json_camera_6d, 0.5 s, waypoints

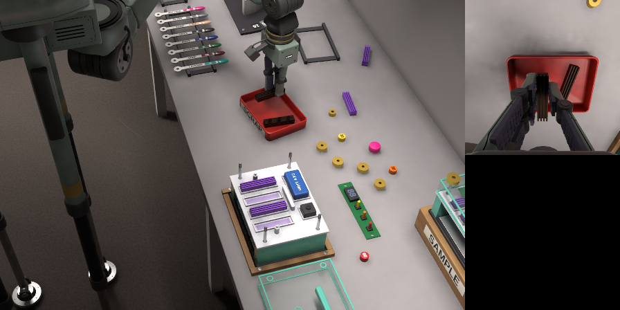R 106 -165 1603, 0 68 73, 46 65 -61, 15. Base. Camera 1135, 0 -68 -73
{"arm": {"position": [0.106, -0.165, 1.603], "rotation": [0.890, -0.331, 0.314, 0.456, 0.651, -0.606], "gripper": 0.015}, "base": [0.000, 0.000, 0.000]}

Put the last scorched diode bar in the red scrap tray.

{"arm": {"position": [0.106, -0.141, 1.628], "rotation": [0.890, -0.331, 0.314, 0.456, 0.651, -0.606], "gripper": 0.010}, "base": [0.000, 0.000, 0.000]}
